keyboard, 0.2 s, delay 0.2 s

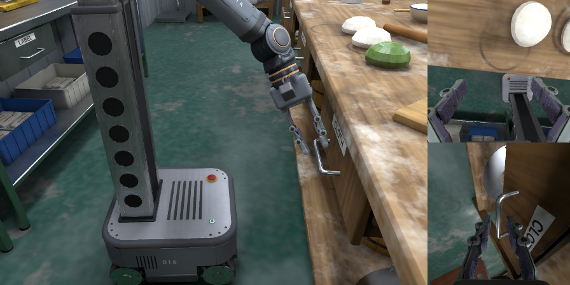R 205 387 593, 40 83 -40, 87 -48 -11, 29. L 356 137 1128, 0 100 0, 1 0 -100, 106. Camera 1079, -1 54 84, 100 3 0

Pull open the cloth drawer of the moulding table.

R> d1 f1 s1
